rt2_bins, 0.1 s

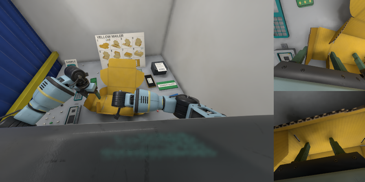R 400 57 867, 38 -5 -92, 14 99 0, 66. L 441 274 918, -1 -6 -100, -13 -99 7, 75. Base. Camera 81 -4 1436, 61 -3 -79, -5 -100 0

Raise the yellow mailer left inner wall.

0 128 128 128 128 128 128 103 127 121 135 128 128 128 82 128 128 128
